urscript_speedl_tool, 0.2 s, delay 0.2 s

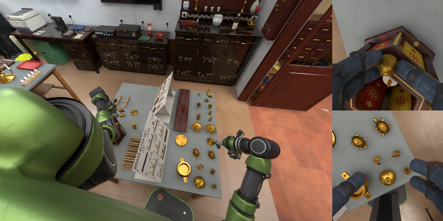R 315 674 244, 10 99 14, 84 0 -55, 53, tips 0 -36 145, 12 35 146, -12 34 146. L -421 835 581, -20 98 8, 91 21 -36, 16, tips 0 18 145, 12 -15 146, -12 -15 146. Base. Head 28 53. Camera 1820, 0 80 60, 100 0 0

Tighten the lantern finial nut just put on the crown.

speedl(in_tool([0.000, 0.000, 0.000, 0.00, 0.00, 0.00]), a=5) # right
rq_move(147) # right
set_thumb([0.000, 0.000, 0.000]) # right
set_index([0.000, 0.000, 0.000]) # right
set_middle([0.000, 0.000, 0.000]) # right
speedl(in_tool([-0.008, 0.001, 0.000, -0.02, 0.44, 2.07]), a=5) # left
rq_move(253) # left
set_thumb([0.000, 0.000, 0.000]) # left
set_index([0.000, 0.000, 0.000]) # left
set_middle([0.000, 0.000, 0.000]) # left
set_base([0.000, 0.000, 0.00])
set_head([0.00, 0.00])
